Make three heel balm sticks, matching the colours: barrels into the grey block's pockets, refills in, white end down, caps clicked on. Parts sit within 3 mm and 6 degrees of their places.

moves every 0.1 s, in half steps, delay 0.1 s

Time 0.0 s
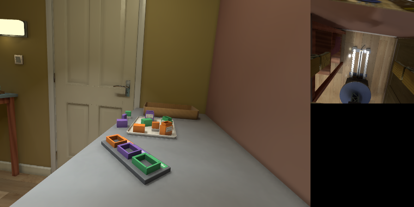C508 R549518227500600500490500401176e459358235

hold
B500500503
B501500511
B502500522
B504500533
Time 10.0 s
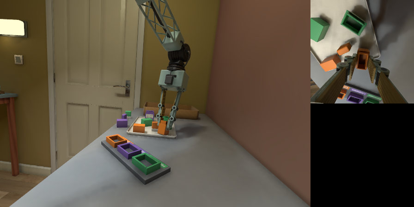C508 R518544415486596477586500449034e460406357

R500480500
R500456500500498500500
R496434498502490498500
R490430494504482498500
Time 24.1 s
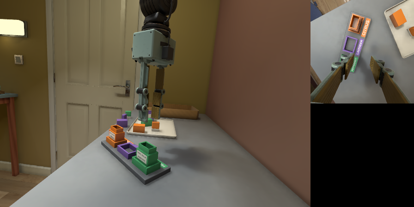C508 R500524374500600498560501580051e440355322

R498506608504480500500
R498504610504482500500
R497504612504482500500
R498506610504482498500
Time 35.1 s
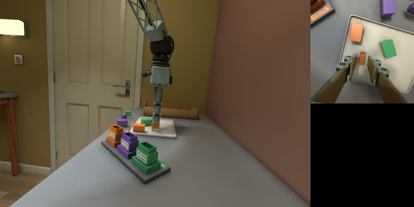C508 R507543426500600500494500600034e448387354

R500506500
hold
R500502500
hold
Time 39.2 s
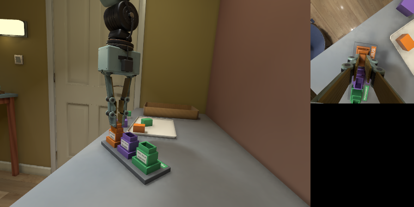C508 R471534378500600500575500567017e428352328

hold
hold
R500496502
R500478504500504500500
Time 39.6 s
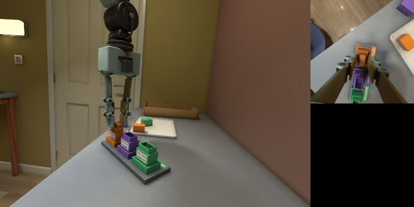C508 R471535378500600500575500567035e428352328

R498456512500510500500
R495448542500520500500
R490458578500528500500
R488478604500532500500
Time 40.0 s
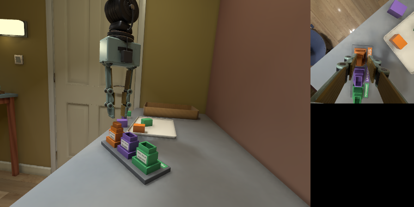C508 R470525387500600500583500556035e424349328

R485494612500534500500
R485506616500534500500
R485510614502534500500
R485508614504534500500
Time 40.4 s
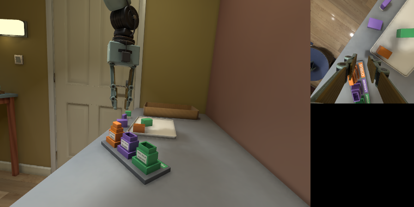C508 R467525410500600498594501533035e421357341

R487508614504534500500
R485508616504534500500
R485510616504534498500
R485514614504534498500
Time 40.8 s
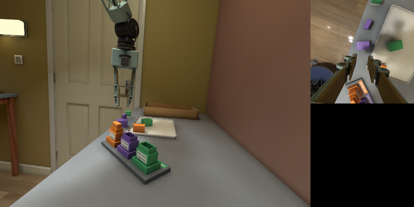C508 R465526434500600498600500508035e420368355

R487524612504534498500
R490540596504532500500
R490552578506528500500
R495552548506520498500
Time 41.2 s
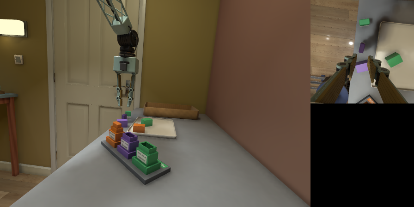C508 R462533455499600498599500485035e420383369

R498540520506512498500
R500522504
R500510500
hold
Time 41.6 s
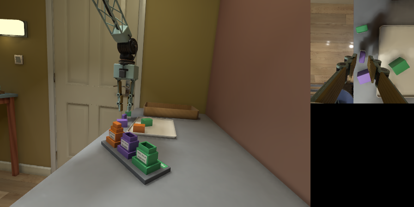C508 R462539458500600500598500479035e420386371

hold
R500512500
R500522500
R500528500
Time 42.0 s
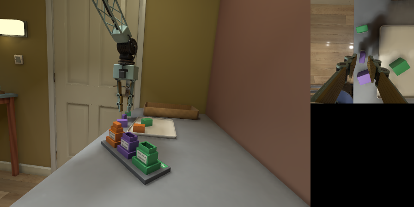C508 R462541458500600500598500479035e420387371

R500522498
R500516498
R500512500500500500474
R500508500
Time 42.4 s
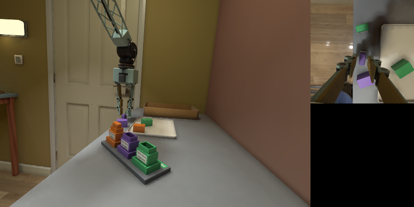C508 R462545457500600500598500479034e421389372

R500506500
hold
hold
hold
hold
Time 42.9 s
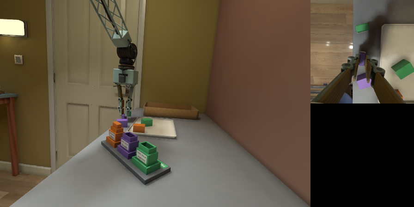C508 R462545457500600500598500479017e421389373

R500480500500498500500
R502456494500494500500
R507432470500486500500
R513426446500478500500
R520436420498474502500
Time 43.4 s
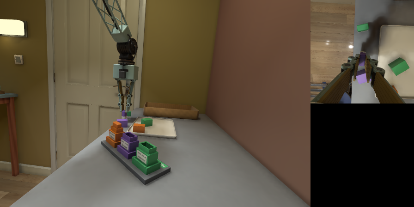C508 R463536454501600501599499487017e420379365

R526452407498474502500
R526468399496474502500
R526472395496474502500
R528478395496472500500
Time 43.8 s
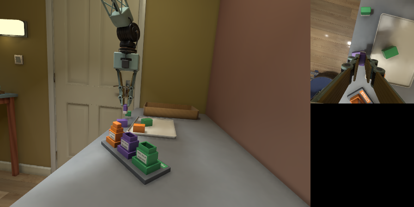C508 R468526433500600502600500507017e422365351

R528482395496472500500
R528482393496472500500
R528482395494474500500
R526480395494474500500
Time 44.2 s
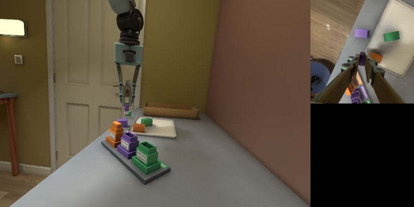C508 R474522411500600502596499527017e424355337

R528480395496474500500
R528482393496472500500
R528482395496472500500
R526482395494474500500
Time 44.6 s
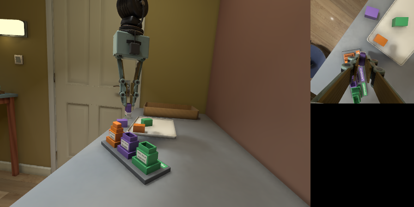C508 R479518388500600502589499546017e426347322

R526484395494474500500
R526496403496474500500
R524512415496478500500
R515526444496486500500
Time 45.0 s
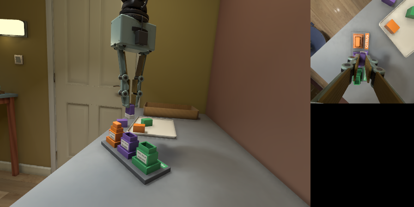C508 R484515369500600502580499561017e427343313

R509530476496492500500
R502522494
hold
hold
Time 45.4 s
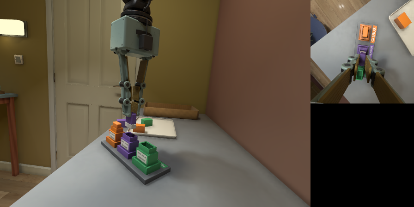C508 R486521361499600500575500566017e431344311

hold
R500512500
R500522500
R502528500
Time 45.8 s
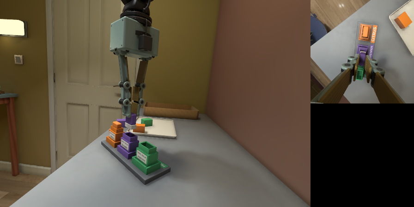C508 R486521361500600500575500566017e431344312

R502526500
R500530500
R500534500
R500534502
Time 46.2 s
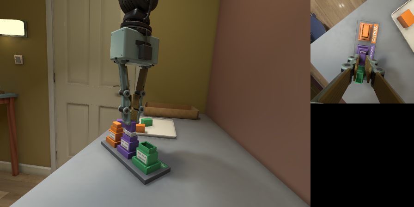C508 R486528361500600500575500566017e435348315

R500534500
R500530500
R500522500
R500512500
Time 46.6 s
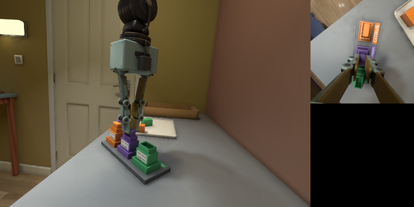C508 R486534361500600500575500566018e437351318

hold
hold
R500508500
R500504500500500500517
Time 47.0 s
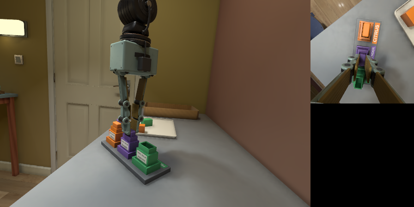C508 R486534361500600500575500566017e437351318

R500502500
hold
hold
R500496500500498500500
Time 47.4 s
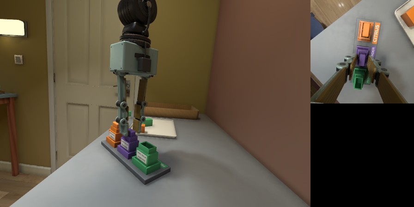C508 R486534361500600500575500566035e438351318

R500480502500496500500
R498460510500494500500
R491452540500488500500
R486458574500480500500
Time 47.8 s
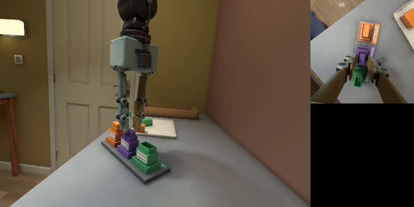C508 R486529363500600500573500569035e434348316

R482478596498476500500
R480494602500476500500
R480506606502476500500
R480508608502476500500
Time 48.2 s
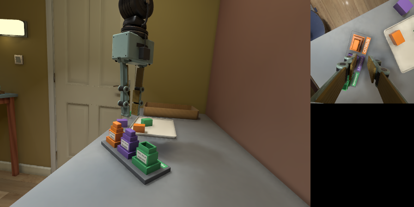C508 R482525383500600499560501580035e429352327

R478510608502476500500
R478510606502476500500
R480508606504476500500
R480508608504476500500
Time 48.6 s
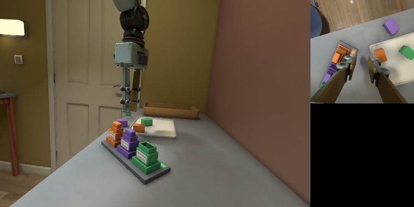C508 R478526406500600498545502590035e427360341

R480510606504476500500
R480510606504474500500
R480508606504474500500
R480508606504476500500
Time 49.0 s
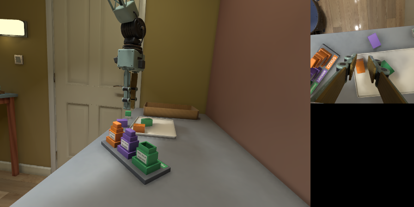C508 R473528428500600498527502596035e425370354

R480508606506476500500
R480510606506476500500
R480510604504476500500
R480510606504476500500
